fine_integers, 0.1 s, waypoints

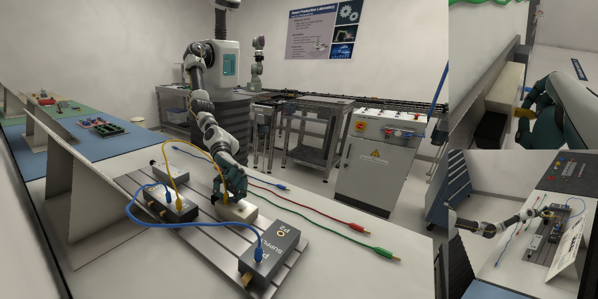R 673 -510 56, 38 -76 -53, 92 38 12, 0, tips 15 36 106, 19 57 108, 7 45 62, -10 43 56, -22 42 51. Base. Camera 1021 -786 385, -73 57 -38, 62 79 0
67289,-50960,5599,12748,17757,-5616,0,1454,3575,10634,1853,5652,10824,683,4481,6225,-1041,4287,5574,-2199,4170,5119,0,0,0

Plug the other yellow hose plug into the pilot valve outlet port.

67236,-50936,5601,12742,17764,-5633,36,1853,5276,9633,2253,3953,9724,681,4483,6217,-981,4276,5695,-2133,4106,5168,19,-1,2
